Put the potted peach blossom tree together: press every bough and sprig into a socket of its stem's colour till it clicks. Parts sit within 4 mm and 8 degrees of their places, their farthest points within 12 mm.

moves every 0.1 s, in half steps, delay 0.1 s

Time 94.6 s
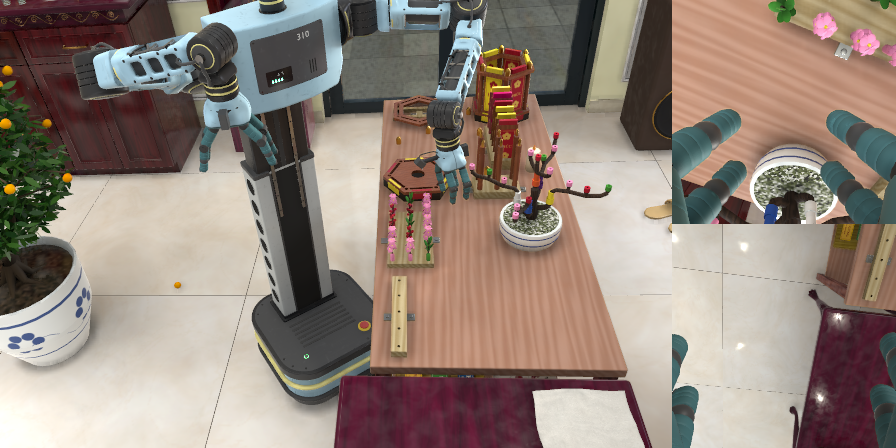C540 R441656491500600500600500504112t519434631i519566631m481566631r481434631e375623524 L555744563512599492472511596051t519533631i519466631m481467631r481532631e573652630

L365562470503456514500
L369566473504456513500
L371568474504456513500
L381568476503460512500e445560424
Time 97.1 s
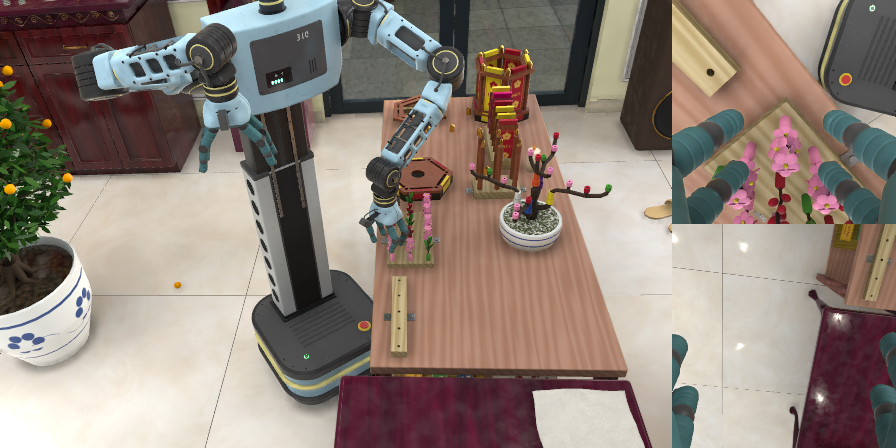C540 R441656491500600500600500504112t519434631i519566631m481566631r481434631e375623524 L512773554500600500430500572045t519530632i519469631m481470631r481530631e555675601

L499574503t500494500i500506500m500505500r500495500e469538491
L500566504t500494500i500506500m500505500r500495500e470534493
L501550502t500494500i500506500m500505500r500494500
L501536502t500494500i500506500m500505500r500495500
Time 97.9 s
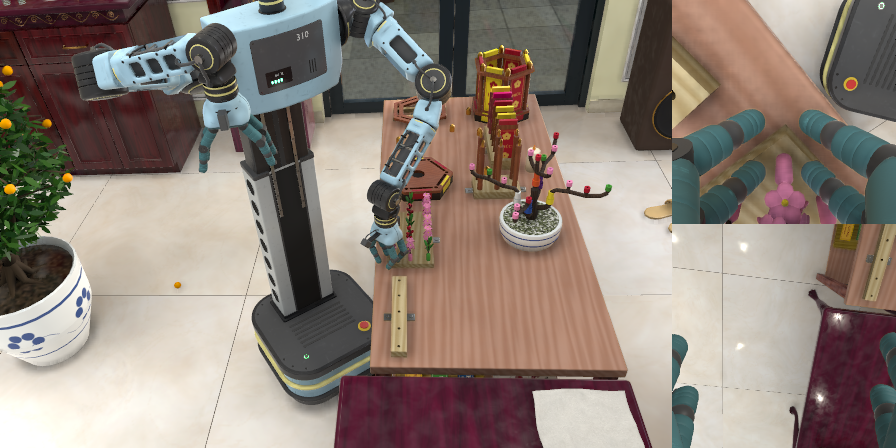C540 R441657491500600500600500504112t519434631i519566631m481566631r481434631e375623524 L512789554500600500430500572018t519516632i519482631m481481631r481519631e548684599

L500500504t500494500i500506500m500505500r500495500
Lt500494500i500506500m500505500r500495500
Lt500494500i500506500m500505500r500495500
Li500506500m500505500r500495500
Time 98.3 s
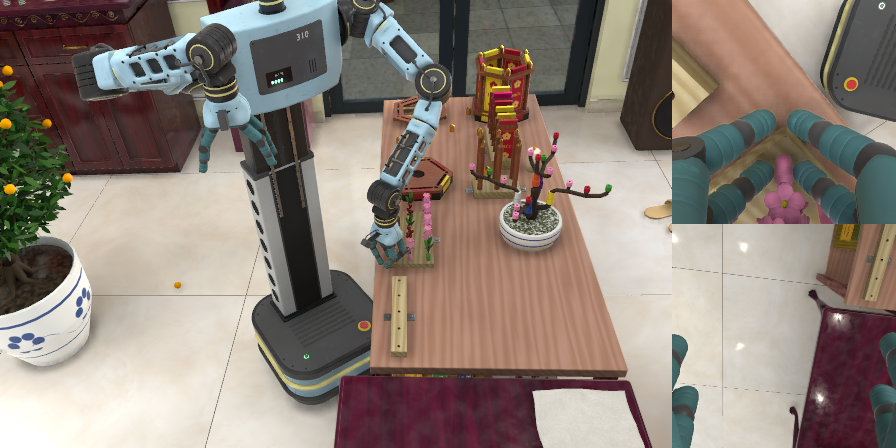C540 R441657491500600500600500504112t519434631i519566631m481566631r481434631e375623524 L512789554500600500430500572005t519509632i519488631m481486631r481513631e548684599

Li500506500m500500499r500499500
Lt500497498i500504498m500504498r500495498
Lt500493496i500509495m500511495r500489495
Lt500496498i500504497m500506498r500494497
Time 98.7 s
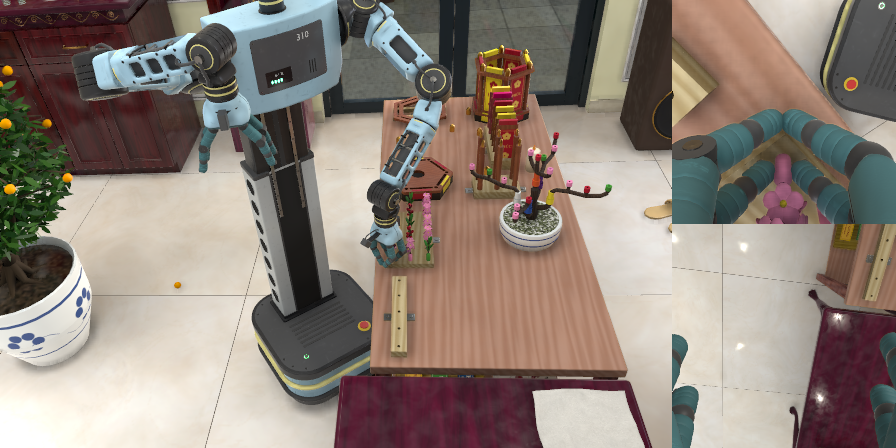C540 R441657491500600500600500504112t519434631i519566631m481566631r481434631e375623524 L512789554500600500430500572000t519506632i519492632m481487631r481512632e548684599

hold
L501486502r500495498
L501462502
L504428503500498500500i500504498
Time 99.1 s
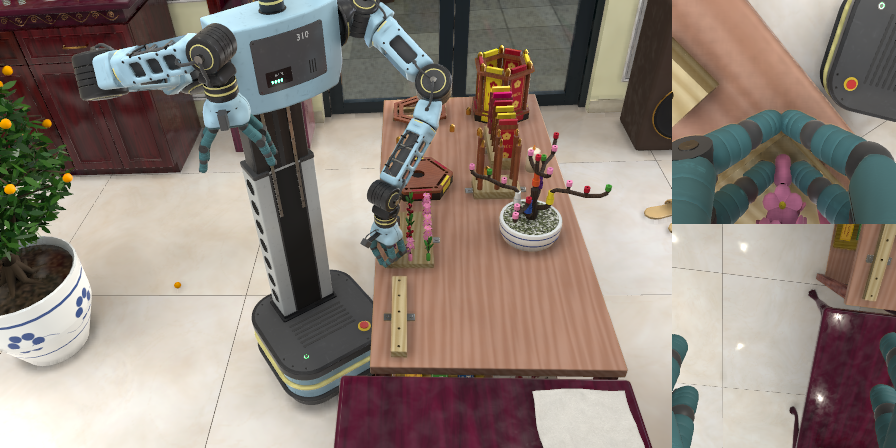C540 R441657491500600500600500504112t519434631i519566631m481566631r481434631e375623524 L512789554500600500430500572000t519505631i519492631m481488631r481511631e548684599

L509398505500496500500
L528382511500492500500e558430523
L553378523500486500500t500498498e570420543
L580386532500480500500
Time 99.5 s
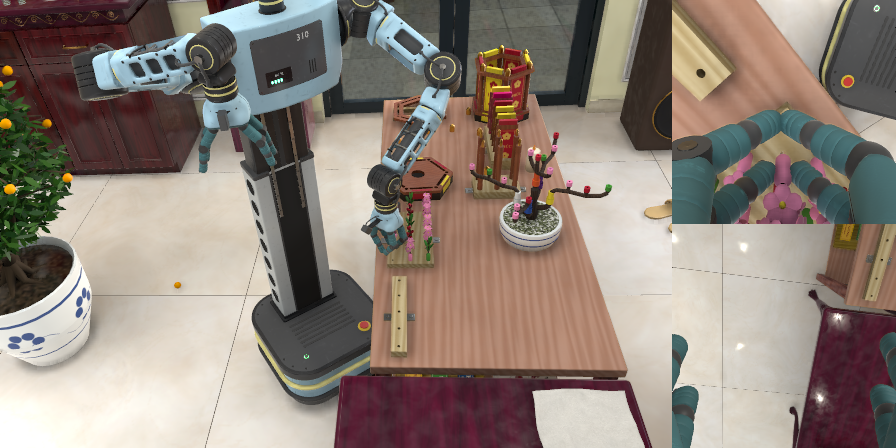C540 R441657491500600500600500504112t519434631i519566631m481566631r481434631e375623524 L514773554500600500428500570000t519504631i519492631m481488631r481511631e558673603

L600398540502476499500t500498499
L615412544503476501500
L623424547503476501500
L631432549500476500500e543448601
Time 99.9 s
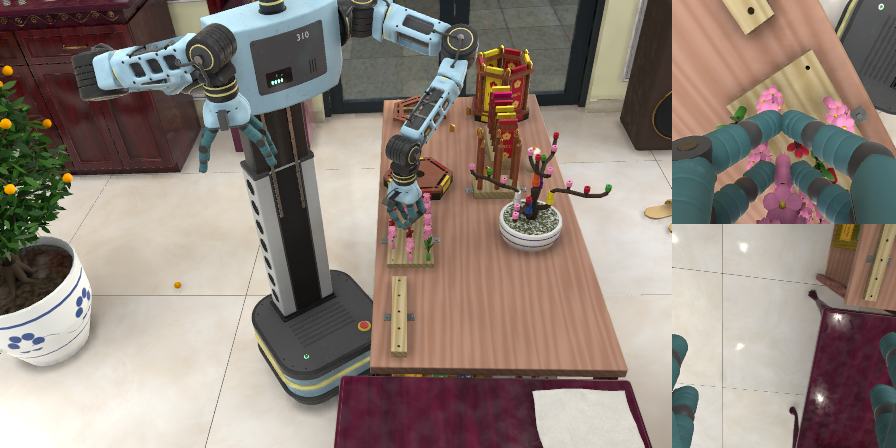C540 R441657491500600500600500504112t519434631i519566631m481566631r481434631e375623524 L527759559500600500421500562000t519505631i519492631m481488631r481511631e566665613

L634440550502476499500t500498499
L635446552502474499500i500503498
L636452551502474499500
L636454551500474500500
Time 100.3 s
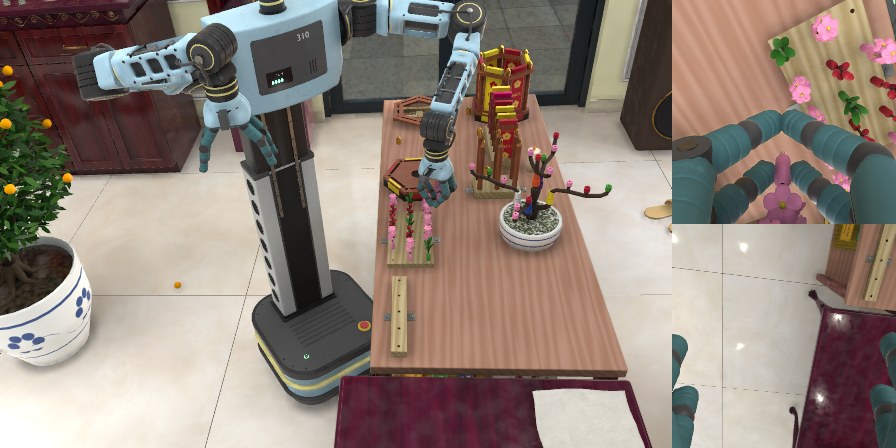C540 R441656491500600500600500504112t519434631i519566631m481566631r481434631e375623524 L551747568500600500413500549000t519505631i519492630m481488631r481511631e573656635

L639458552500476500500
L637462553500476500500
L637468553502476499500
L629476550501478497500e498488537
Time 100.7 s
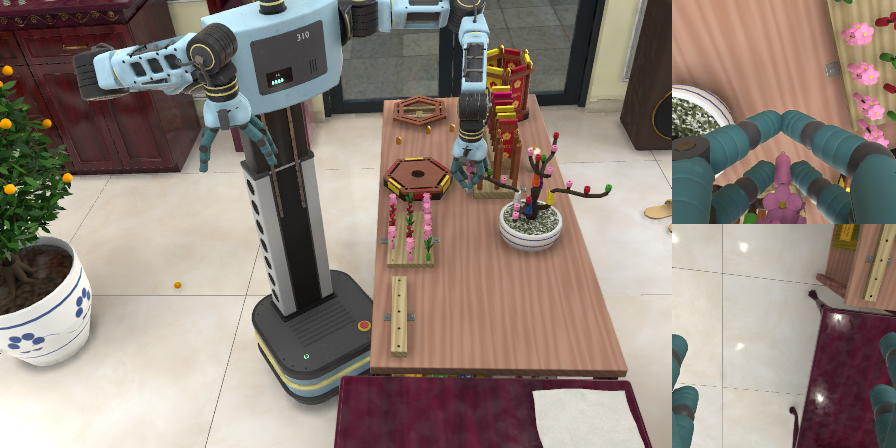C540 R441656491500600500600500504112t519434631i519566631m481566631r481434631e375623524 L571742575499600500408499538000t519505630i519492630m481488631r481511631e573654645

L617490543501484497500
L593506535501488497500
L561522524
L532526515
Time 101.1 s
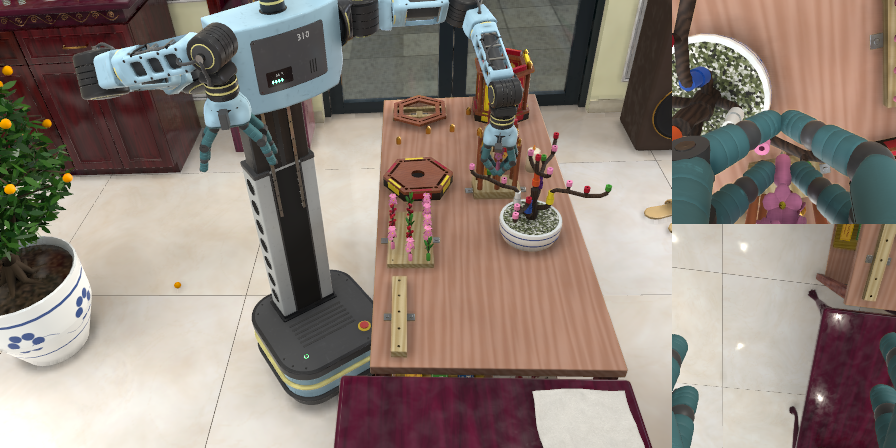C540 R441656491500600500600500504112t519434631i519566631m481566631r481434631e375623524 L590739582499600500404499528000t519505630i519492630m481488631r481511631e573653650

L512520507
hold
hold
hold
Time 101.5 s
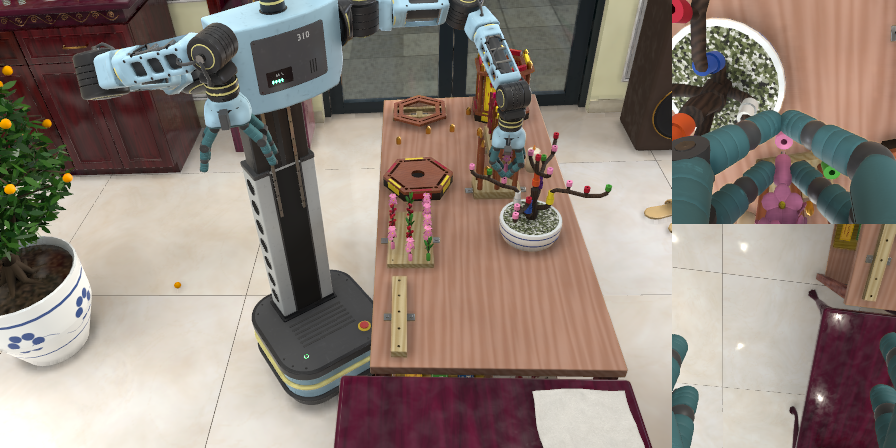C540 R441656491500600500600500504112t519434631i519566631m481566631r481434631e375623524 L595743584500600500404500527000t519505630i519492630m481488631r481511631e573654649

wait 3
L496498500
hold
Li500504499
hold
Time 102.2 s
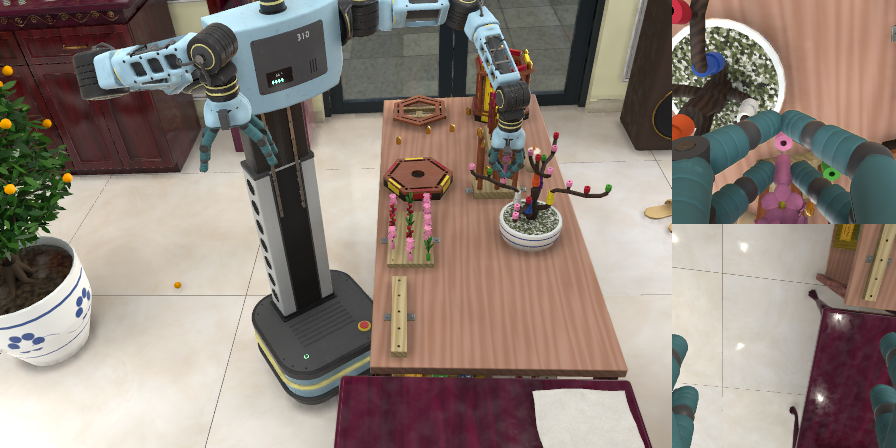C540 R441656491500600500600500504112t519434631i519566631m481566631r481434631e375623524 L594743583500600500404500527000t519505630i519492630m481488631r481511631e573654649

hold
L496504502
L496512502
L496518502
L498524501
L498532501
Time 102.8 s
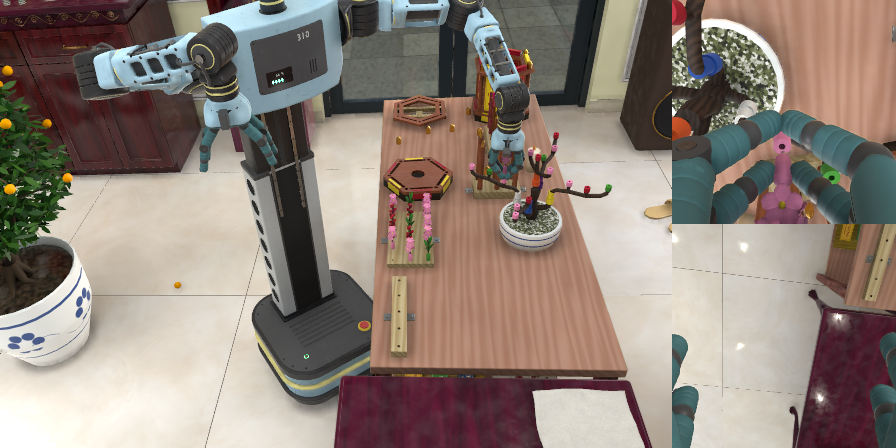C540 R441656491500600500600500504112t519434631i519566631m481566631r481434631e375623524 L594745583500600501404500527000t519505630i519492630m481488631r481511631e573655648

L498538501
L498532501
hold
hold
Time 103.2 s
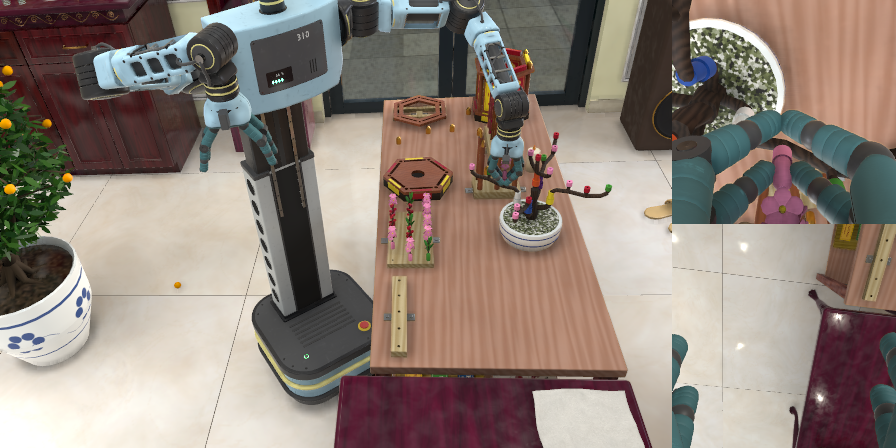C540 R441656491500600500600500504112t519434631i519566631m481566631r481434631e375623524 L594750583500600501404500527000t519505630i519492630m481488631r481511631e573656646

L499506503498500501500
L499496503
L499486503
L499484503
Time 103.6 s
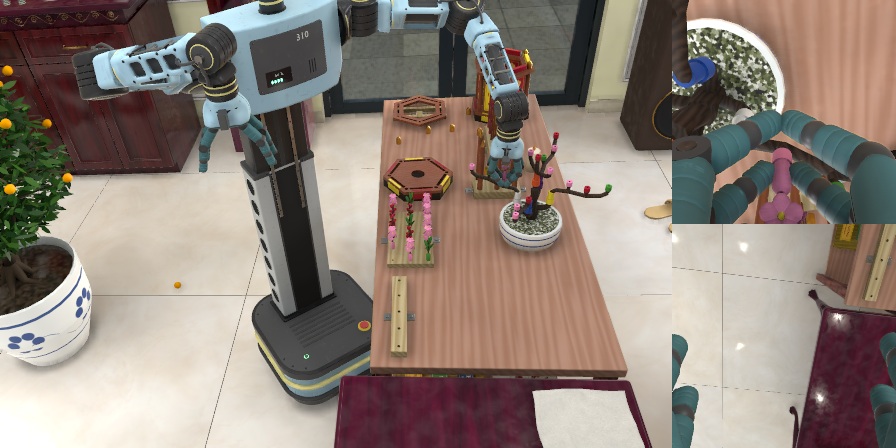C540 R441657491500600500600500504112t519434631i519566631m481566631r481434631e375623524 L594750583500600500404500527000t519505630i519492630m481487631r481511631e573657646

hold
hold
hold
Li500503499
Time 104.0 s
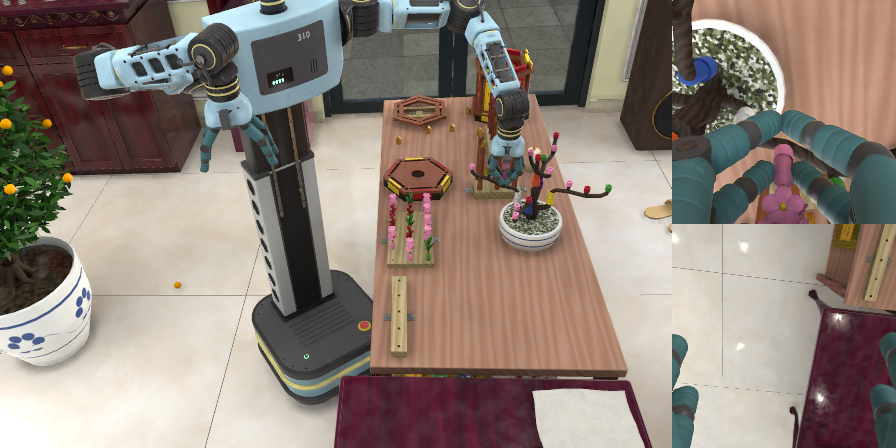C540 R442656491500600500600500504112t519434631i519566631m481566631r481434631e375623524 L594749583500600500404500527000t519505630i519492630m481487631r481512631e573656647

Lm500506498
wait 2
Lt500501500i500501499m500504498r500497498
Lt500513501i500490501m500494500r500507500
Lt500519501i500478501m500484500r500518500
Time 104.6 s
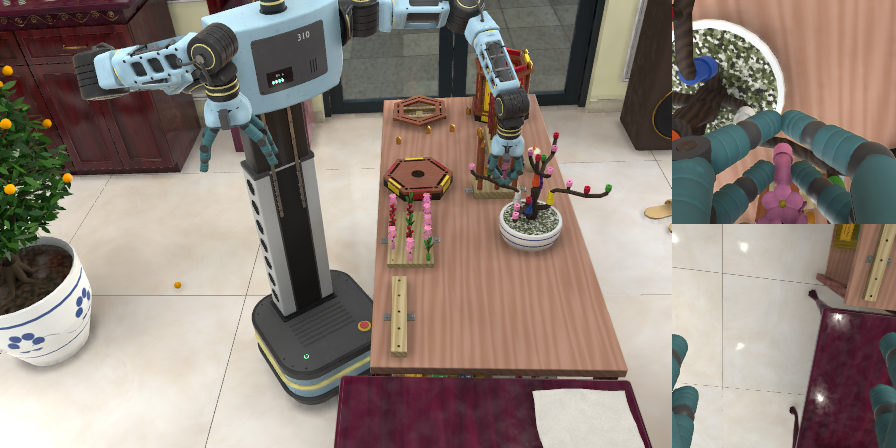C540 R441656491500600500600500504112t519434631i519566631m481566631r481434631e375623524 L594749583500600500404500527001t519507631i519490631m481486631r481512631e573656648

L496496502t500522501i500476501m500480500r500521500
Lt500519500i500482500m500484500
hold
hold
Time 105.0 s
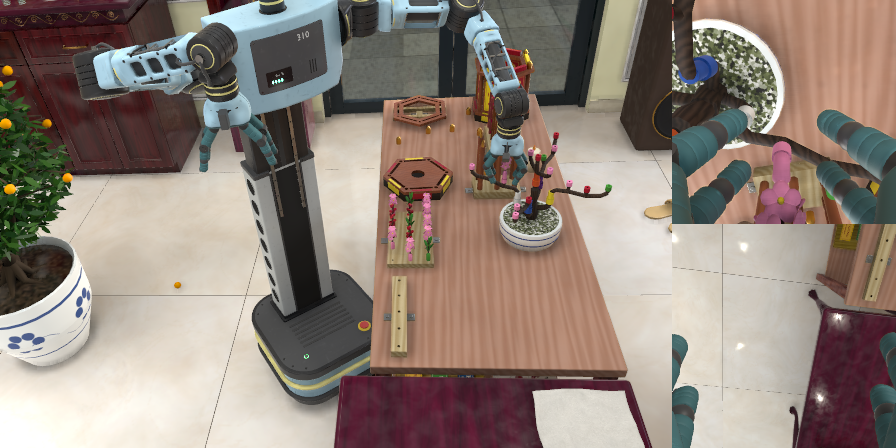C540 R441656491500600500600500504112t519434631i519566631m481566631r481434631e375623524 L594748583500600500404500527045t519530632i519469632m481469632r481531631e573656648

Li500499500r500501500
L496486500
L493464499
L470454488500506500500t500499500
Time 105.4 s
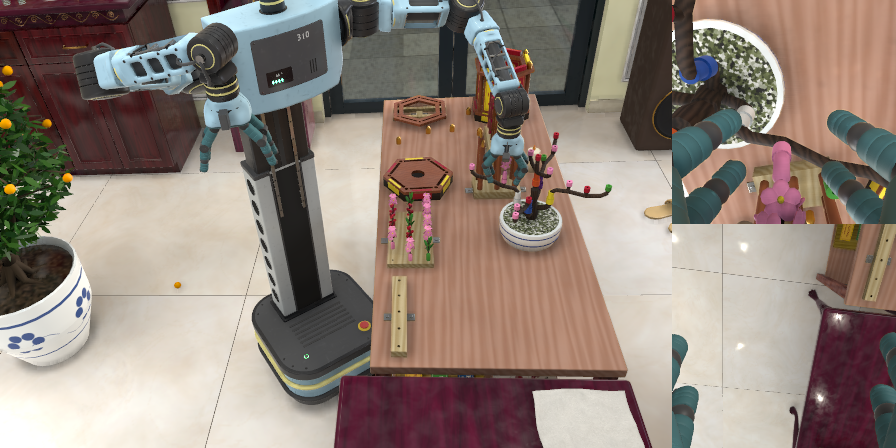C540 R441656491500600500600500504112t519434631i519566631m481566631r481434631e375623524 L594747583500600500404500527051t519534631i519467631m481467631r481533631e573656648

L434460474500514500500
L398482461500526500500e503492479
L376504452500536500500e504496458
L367522447500542500500
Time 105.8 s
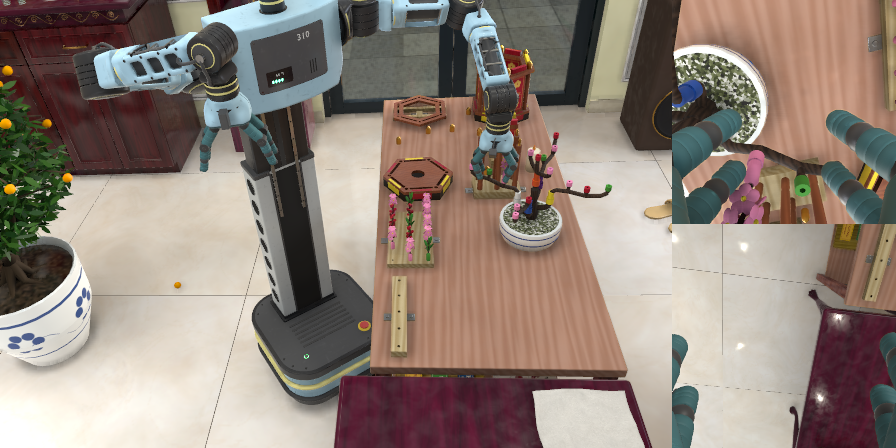C540 R441656492500600500600500504112t519434631i519566631m481566631r481434631e375623524 L584742579500600500406500535050t519533631i519467631m481467631r481533631e573654648

L364532446501544502500
L363540447501546502500
L364544449499546503500
L365548448498546501500
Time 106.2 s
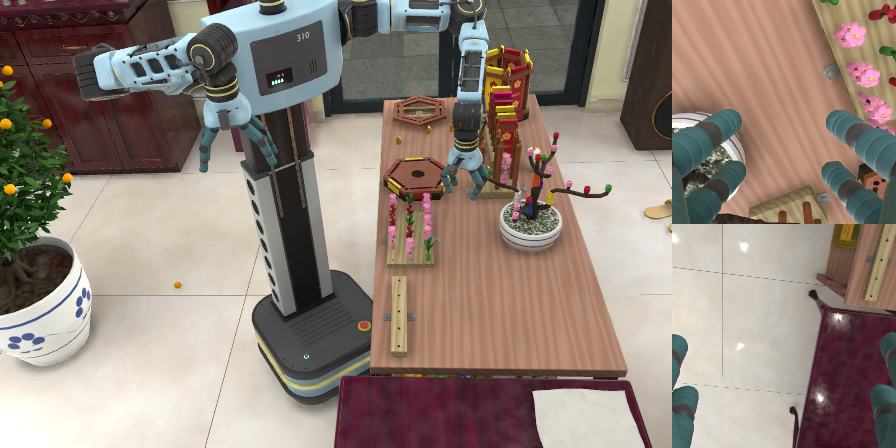C540 R441656491500600500600500504112t519434631i519566631m481566631r481434631e375623524 L562748570500600501418500557050t519533631i519467631m481467631r481533631e573656638

L365550448498546501500e476530396
L368554449498546501500e467532392
L371558450499544503500
L384560454498540501500
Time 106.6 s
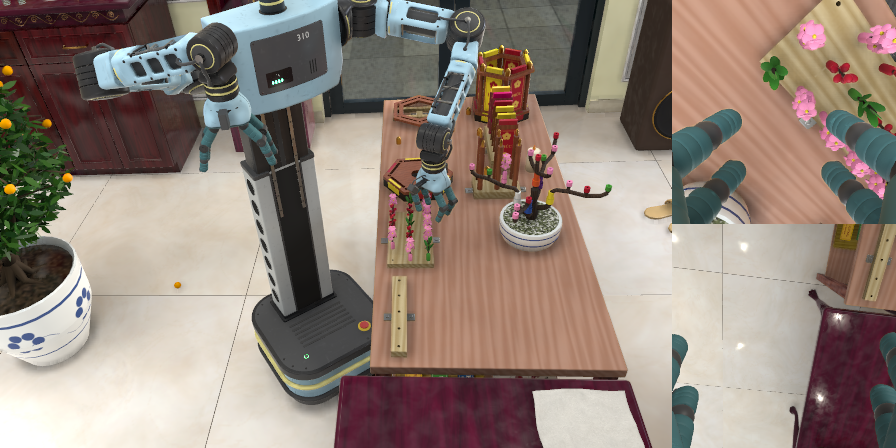C540 R441656491500600500600500504112t519434631i519566631m481566631r481434631e375623524 L541756561500600500435500576050t519533631i519467631m481467631r481533631e570660622

L399562463498532501500
L422560472498524501500
L446554482
L469540491498508501500
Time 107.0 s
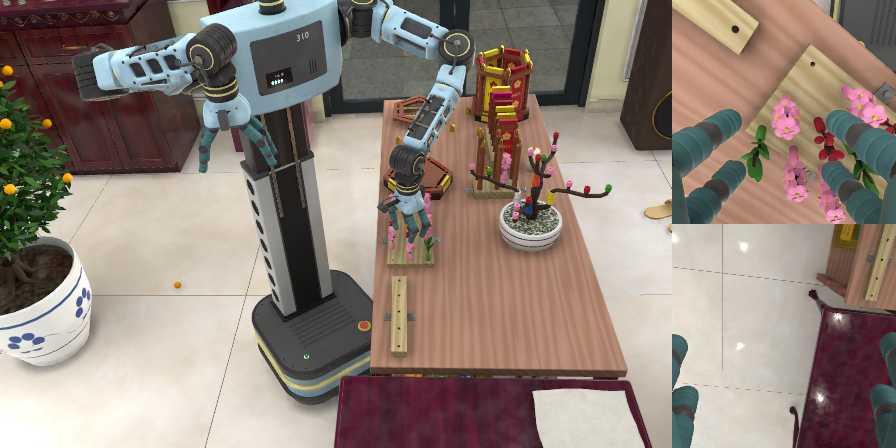C540 R441657491500600500600500504112t519434631i519566631m481566631r481434631e375623524 L526766554500600500449500586050t519533631i519467632m481467631r481533631e563668608

hold
L496510500
hold
hold
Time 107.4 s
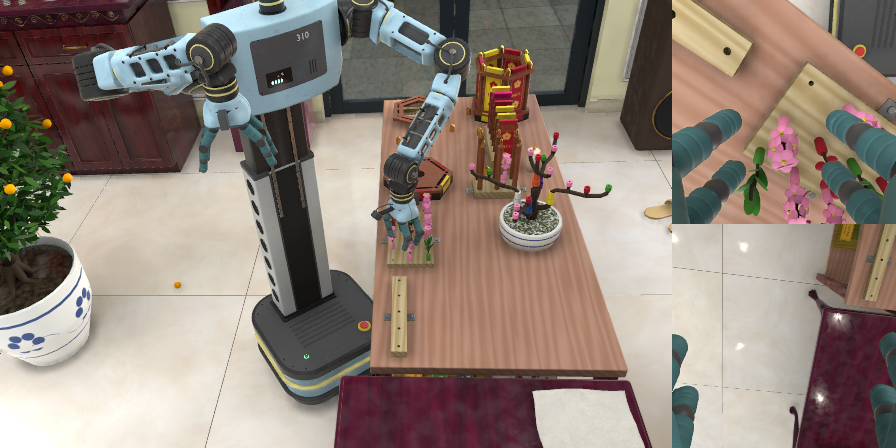C540 R441656491500600500600500504112t519434631i519566631m481566631r481434631e375623524 L523770553500600500452500587050t519533631i519467632m481467631r481533631e560671605

hold
hold
hold
L502500504
L503500505
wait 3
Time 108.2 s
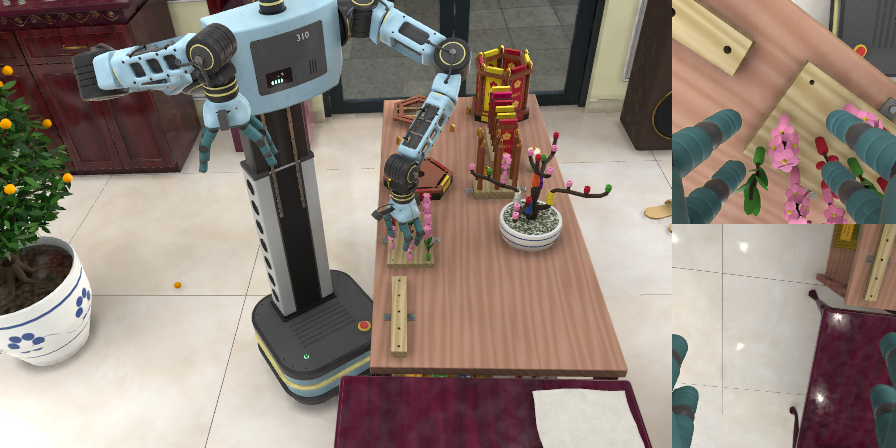C540 R441657491500600500600500504112t519434631i519566631m481566631r481434631e375623524 L523770554500600500451500587050t519533631i519467632m481467631r481533631e560671605

hold
L501520502t500495500i500505500m500505500r500495500
L501540502
L501564502t500494500i500505500m500505500r500495500e475532485
L501574502500500500500t500494500i500506500m500506500r500495500
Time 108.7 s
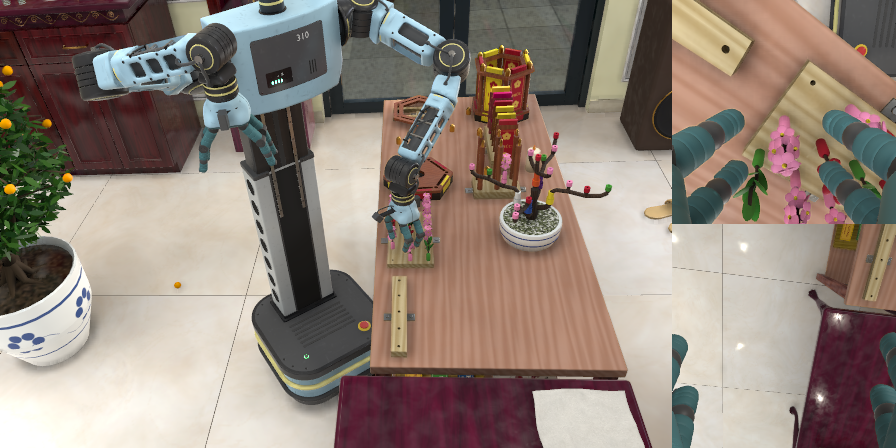C540 R441656491500600500600500504112t519434631i519566631m481566631r481434631e375623524 L523773554500600500451500587044t519530632i519469632m481470631r481530631e559673605

L500574504t500494500i500506500m500506500r500495500
L499564503t500494500i500506500m500506500r500495500
L499550503t500494500i500506500m500506500r500494500
L499536503t500494500i500506500m500506500r500495500
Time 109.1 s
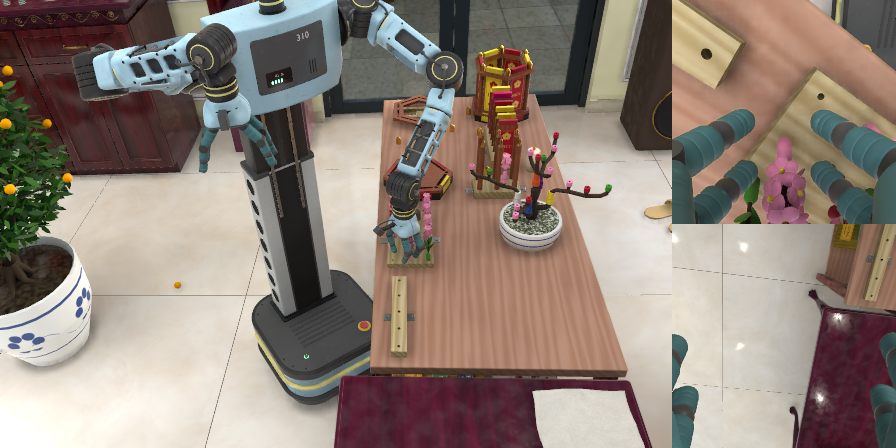C540 R441657491500600500600500504112t519434631i519566631m481566631r481434631e375623524 L523785554500600501451499587031t519523632i519476632m481476631r481525631e554679603

Lt500494500i500506500m500506500r500495500
Lt500494500i500506500m500506500r500495500
Lt500494500i500506500m500506500r500495500
Lt500494500i500506500m500506500r500495500
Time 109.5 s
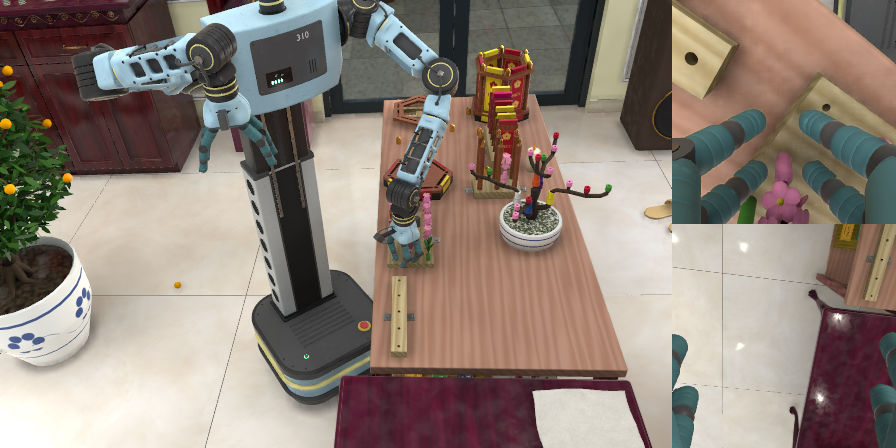C540 R441656491500600500600500504112t519434631i519566631m481566631r481434631e375623524 L523789554500600500451500587016t519515632i519483632m481483631r481519631e552682602

Lt500494500i500506500m500506500r500495500
Lt500494500i500506500m500506500r500495500
Lt500494500i500506500m500506500r500495500
Li500506500m500501500r500499500
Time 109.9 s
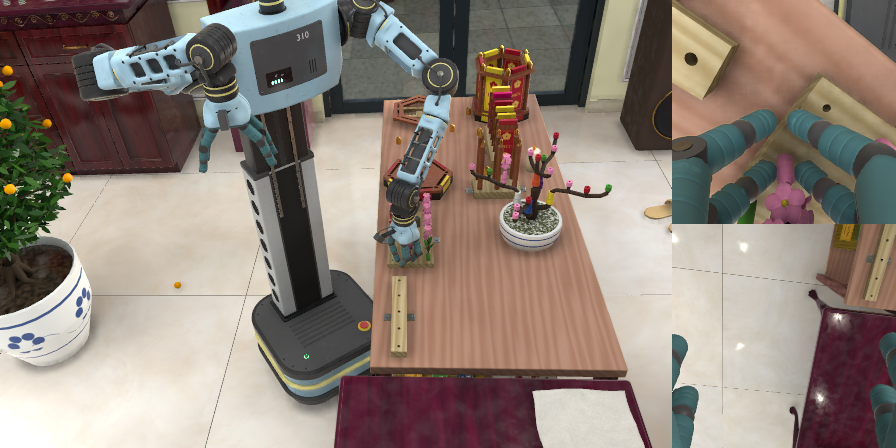C540 R441657491500600500600500504112t519434631i519566631m481566631r481434631e375623524 L523789554500600500451500587002t519507632i519490632m481489632r481514632e552682602

Lt500498499i500503499m500504498r500497499
Lt500495497i500508496m500511495r500490496
Li500508495
Lt500497498i500504497m500507497r500494497
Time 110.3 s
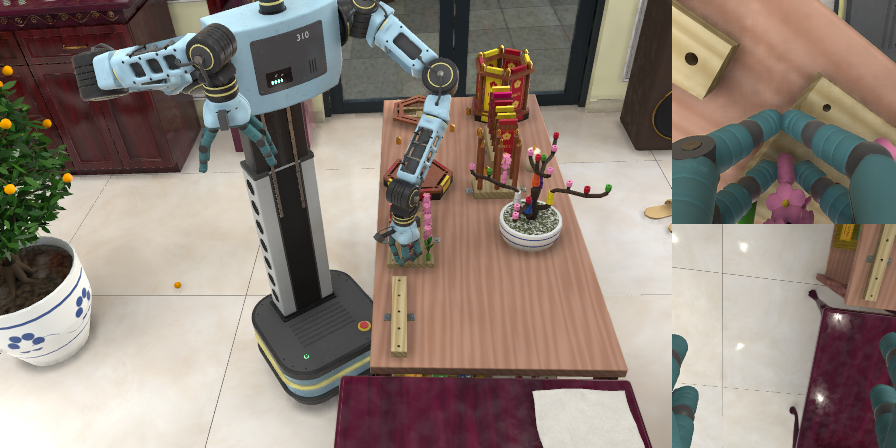C540 R441657491500600500600500504112t519434631i519566631m481566631r481434631e375623524 L523789554500600500451500587000t519505631i519492631m481489632r481514632e552682602

Li500504498r500494498
L499488503
L499464503m500506498
L503432501500502500500
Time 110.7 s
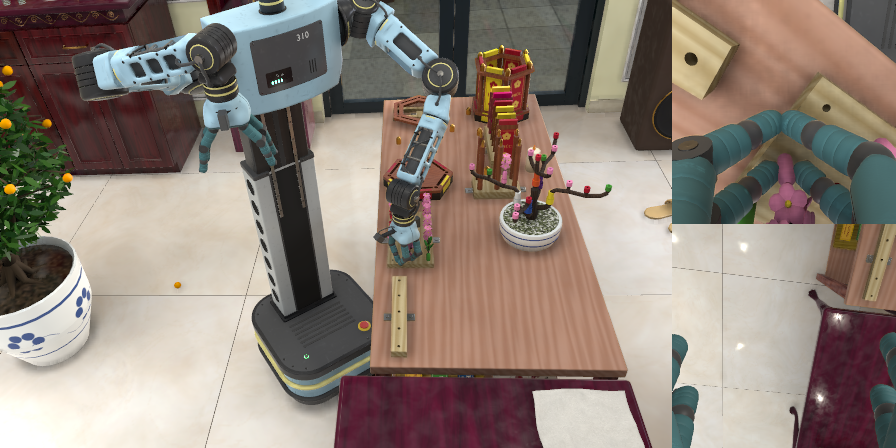C540 R441657491500600500600500504112t519434631i519566631m481566631r481434631e375623524 L523789554500600500451500587000t519505630i519492631m481490631r481513631e552682602

L507402501500504500500e540438509
L520384499500512500500t500498499i500504498
L540374496500524500500
L562376490502534499500
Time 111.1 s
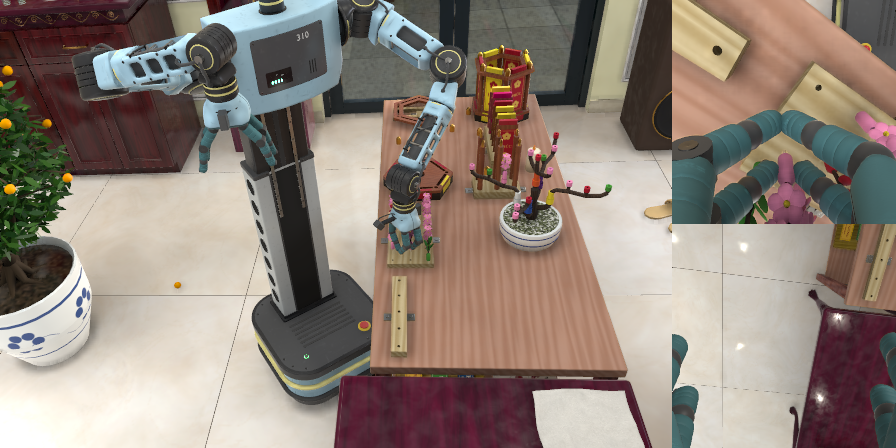C540 R441657491500600500600500504112t519434631i519566631m481566631r481434631e375623524 L524776553500600500453500589000t519505630i519492631m481490631r481513631e558674604

L581382487502540499500t500498499
L595392485503542501500
L607400481501542502500i500503499
L616410479500542500500e523448533
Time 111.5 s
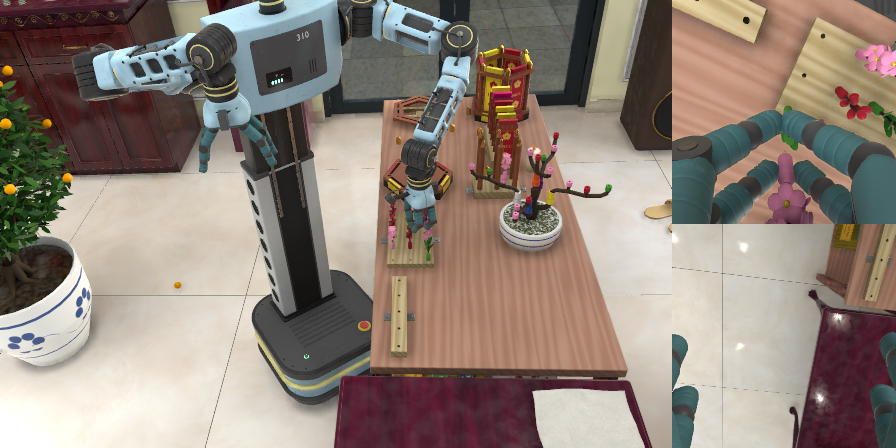C540 R441657491500600500600500504112t519434631i519566631m481566631r481434631e375623524 L536757551500600500472500596000t519505630i519492630m481490631r481513631e565663610

L621416479500544500500
L625422477502544499500
L626426476500544500500
L627434478500542500500
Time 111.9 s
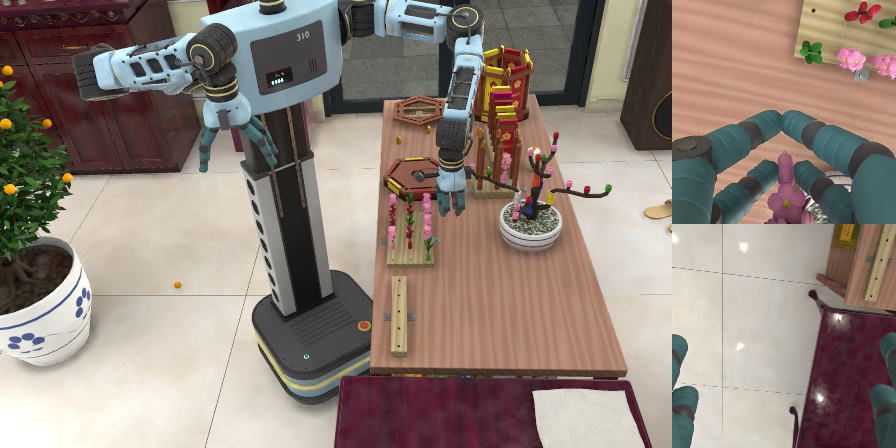C540 R441656491500600500600500504112t519434631i519566631m481566631r481434631e375623524 L555743548499600500495500600000t519505630i519492631m481490631r481513631e569655616

L627440478500542500500
L621452479499538498500
L610468479499530498500
L587490486499520498500
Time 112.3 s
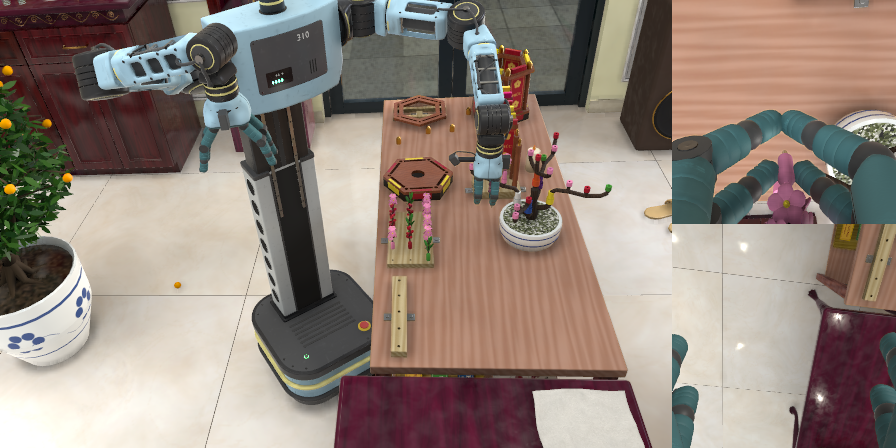C540 R441656491500600500600500504112t519434631i519566631m481566631r481434631e375623524 L575733543499600500518500598000t519505630i519492631m481490631r481513631e569653616

L556514492
L530524497
hold
hold
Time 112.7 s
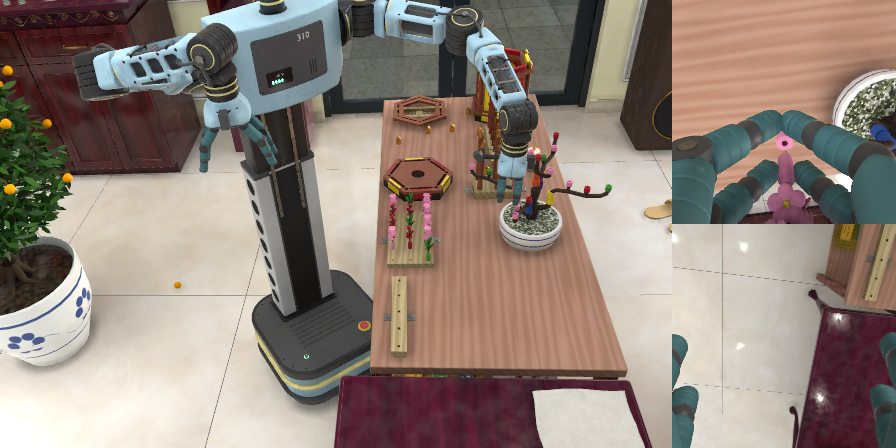C540 R441656491500600500600500504112t519434631i519566631m481566631r481434631e375623524 L587734541499600500527500596000t519505630i519492631m481490631r481513631e567656612

L501502502
hold
hold
hold
L498506501504500498500
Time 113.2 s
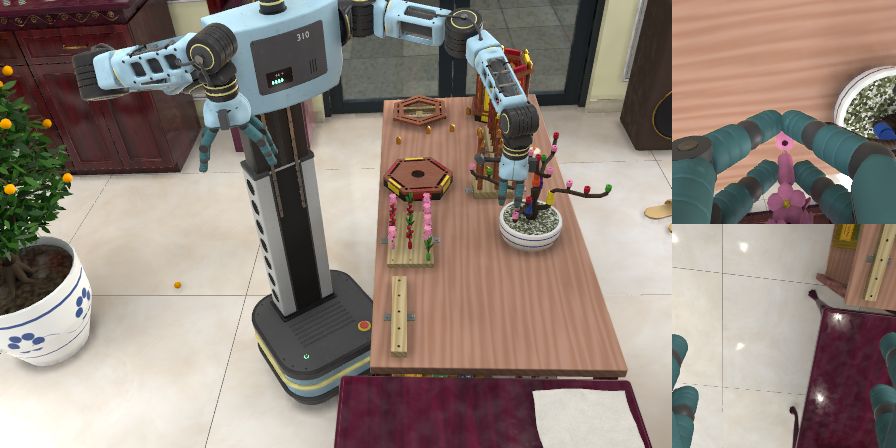C540 R441656491500600500600500504112t519434631i519566631m481566631r481434631e375623524 L588735541499600500527500596000t519505630i519492631m481490631r481513631e567656612

L498512501505500496500
L496520502505500496500
L496524502
L499534503502500499500e488516479
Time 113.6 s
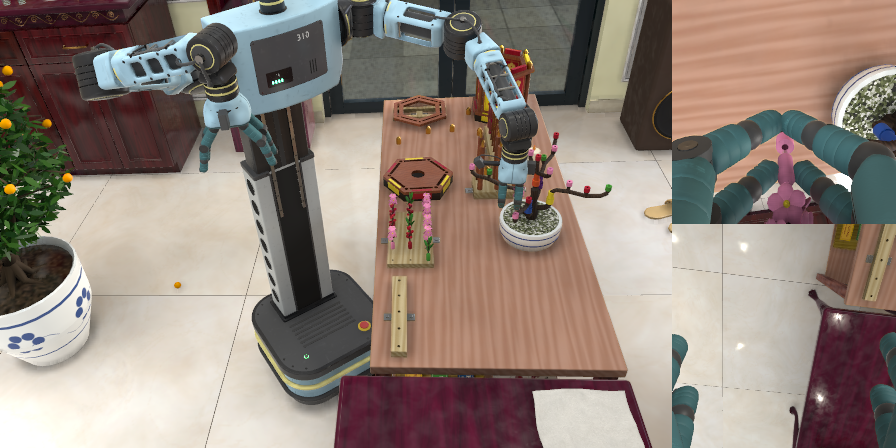C540 R441656491500600500600500504112t519434631i519566631m481566631r481434631e375623524 L587738541501600502527498596000t519505630i519492631m481490631r481513631e566658610

L499538503e486514480
L499530503e489512481
Le493510490
hold
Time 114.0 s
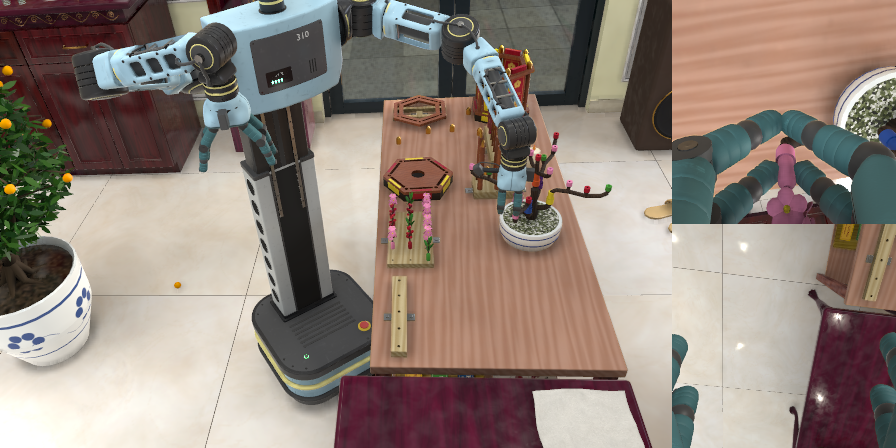C540 R441656491500600500600500504112t519434631i519566631m481566631r481434631e375623524 L587742541501600503527497596000t519505630i519492631m481490631r481513631e565659608

hold
L500498504
L500488504
L500486504
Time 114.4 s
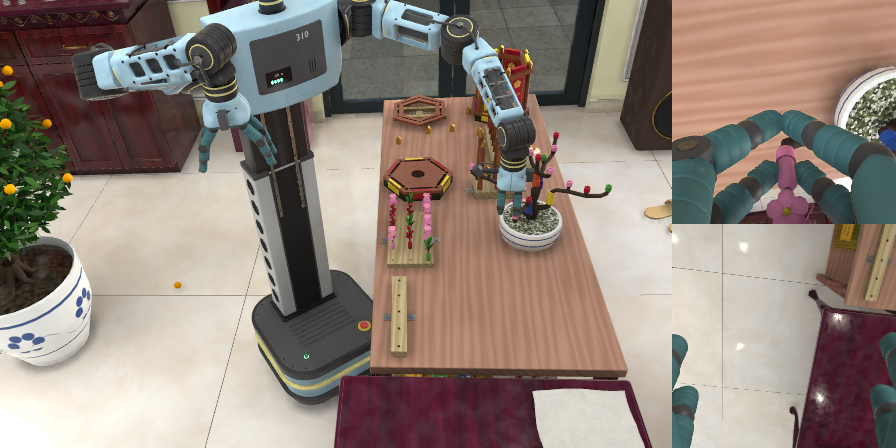C540 R441657491500600500600500504112t519434631i519566631m481566631r481434631e375623524 L587742541502600503527497596000t519505630i519492631m481490631r481514631e565659608

hold
hold
hold
hold
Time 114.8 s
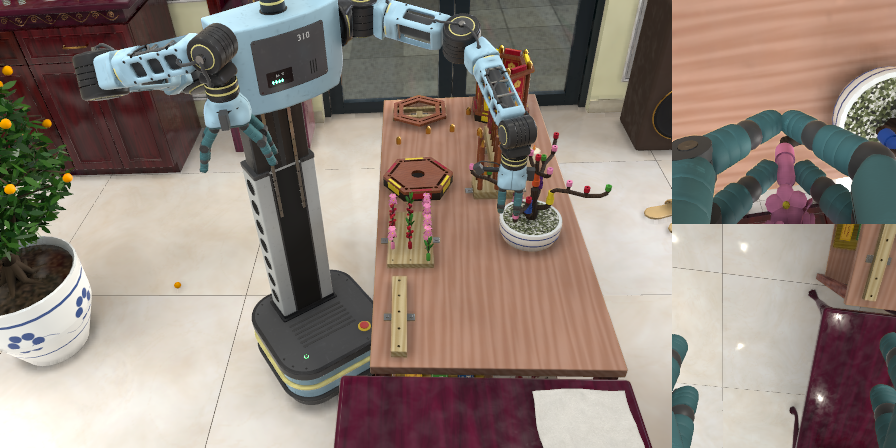C540 R441656491500600500600500504112t519434631i519566631m481566631r481434631e375623524 L588741541501600503527497596000t519505630i519492631m481489632r481513632e565658609

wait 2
Lt500501500i500501499m500504498r500496498
Lt500512501i500490500m500494499r500506499
Lt500519501i500478501m500482500r500516500
Lt500522501i500476501m500479500r500519500
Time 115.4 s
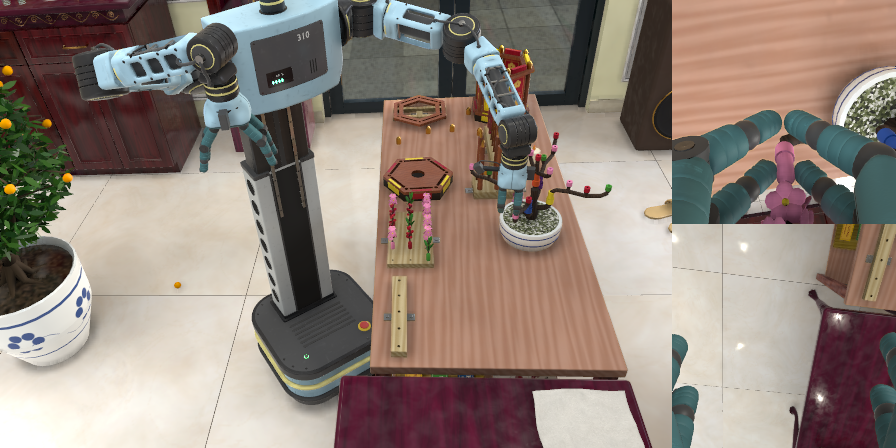C540 R441656491500600500600500504112t519434631i519566631m481566631r481434631e375623524 L588740541501600503527497596006t519511631i519488630m481487631r481515631e565658609

Lt500519500m500483500r500515500
Lm500490499
hold
hold
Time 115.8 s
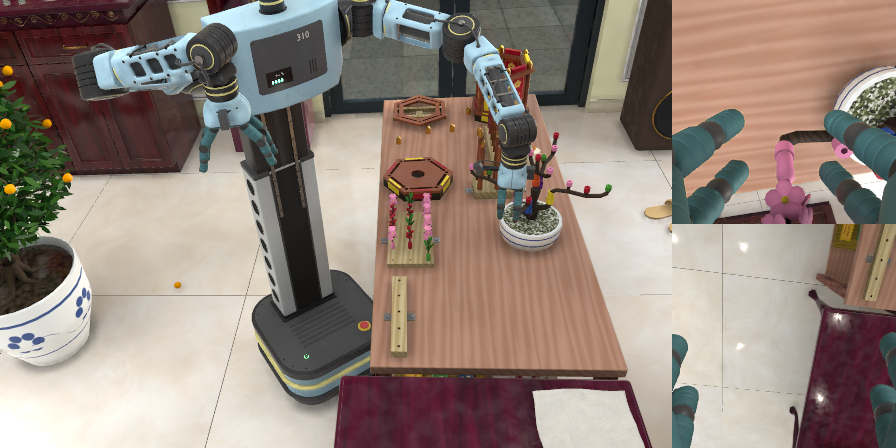C540 R441656491500600500600500504112t519434631i519566631m481566631r481434631e375623524 L588740541501600503527497596049t519532631i519468631m481468632r481532631e565658609

L496486502
L496466502
L478454506499506498500
L445460516497516499500
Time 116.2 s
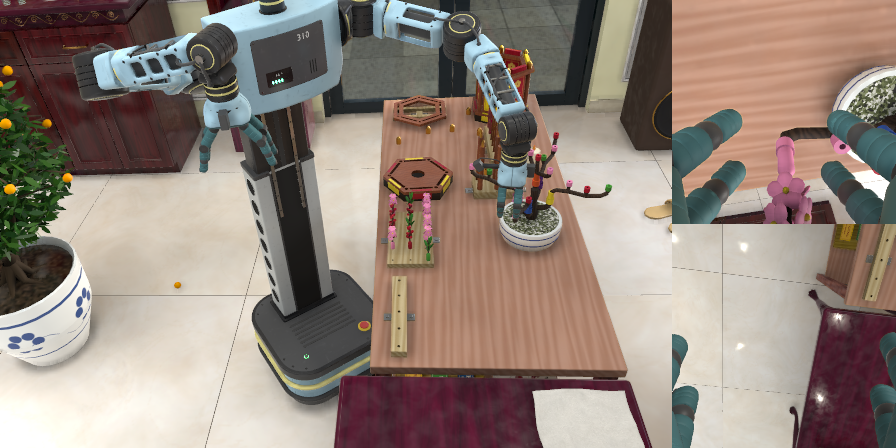C540 R441656491500600500600500504112t519434631i519566631m481566631r481434631e375623524 L587738541501600503527497596050t519533631i519467631m481467631r481533631e566657609

L418478523495526498500
L401502526492536497500
L397520526492542497500e512494530
L395534527492546497500e508498521
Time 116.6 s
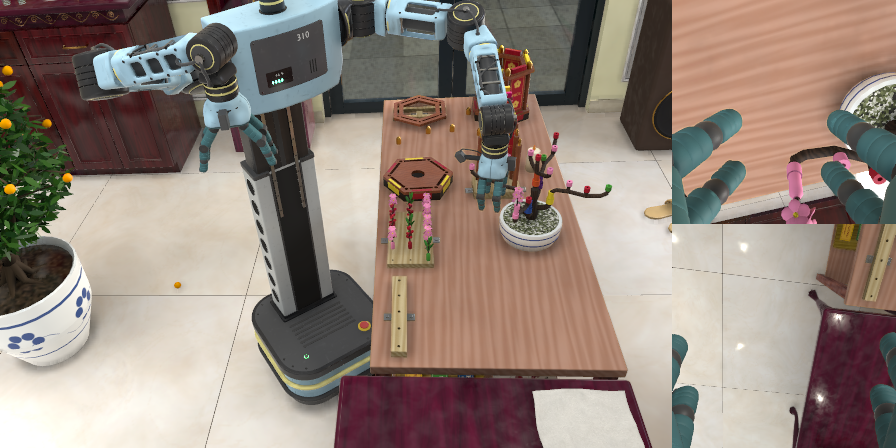C540 R441656491500600500600500504112t519434631i519566631m481566631r481434631e375623524 L575735544504600499541499591050t519534631i519467631m481467631r481533631e569653616

L397542526493546495500
L401548526493546495500
L405554524493546495500
L411562523493546495500
